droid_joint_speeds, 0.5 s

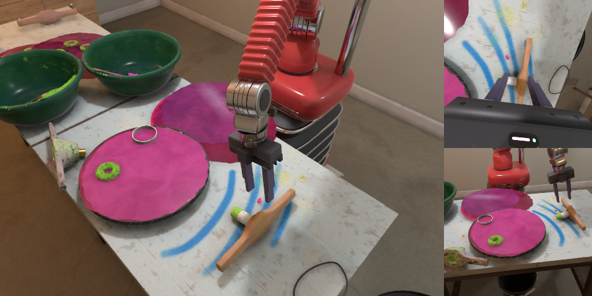R joints -24 39 88 16 50 13, 595 312 109, 0 22 -97, -1 97 22, 55. Camera 1030 611 782, -50 -50 -70, -72 70 1

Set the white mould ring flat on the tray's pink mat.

[0.31, -0.13, 0.12, -0.15, 0.08, -0.08, 0.17]
